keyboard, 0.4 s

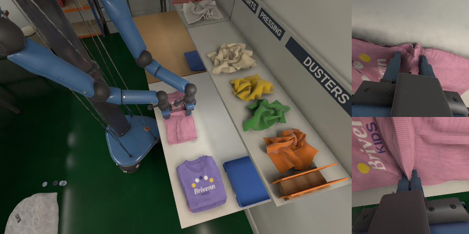R -90 983 590, 7 100 2, 24 1 -97, 7. L 48 976 626, -6 100 -1, 24 1 -97, 40. Base. Camera 1002, -3 86 51, 100 3 0

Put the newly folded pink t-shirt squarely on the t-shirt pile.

R> x1 L> f4
